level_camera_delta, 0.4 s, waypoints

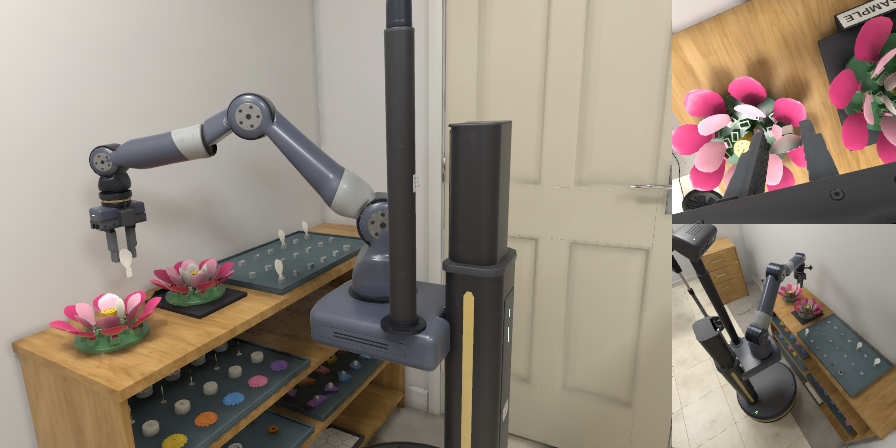R -515 297 1064, -3 100 3, 58 -1 81, 31. Base. Camera 468, -1 22 97, 100 4 0

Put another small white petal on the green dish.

R464524429500501501498
